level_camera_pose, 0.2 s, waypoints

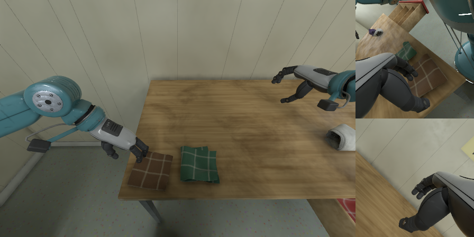R 359 244 385, -8 87 49, -15 -50 85, 59, tips 15 10 124, 21 84 125, 4 84 125. L -151 348 188, -8 100 0, -99 -8 6, 55, tips 15 -13 124, 21 -82 125, 4 -83 125. Base. Head 0 45. Camera 1226, 0 71 71, 100 0 0
R590561346492587549485450585059t500500500i500500500m500500500 L462587297492600500401492506055t500500500i500500500m500500500 B500500500 E500500

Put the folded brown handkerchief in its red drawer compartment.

R590561346492587549485450585060m500501500 L463592297492600501401492509056t500502500
